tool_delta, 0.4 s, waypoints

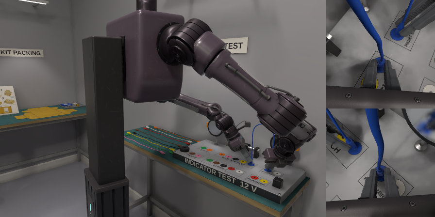R 481 456 941, -3 79 62, 100 2 2, 12. L 417 453 1013, 57 78 -24, -38 0 -93, 12. Base. Camera 1316, 0 21 98, 100 -1 0

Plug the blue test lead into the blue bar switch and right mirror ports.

R489498509501497501488 L487500509500496500488 B500500500
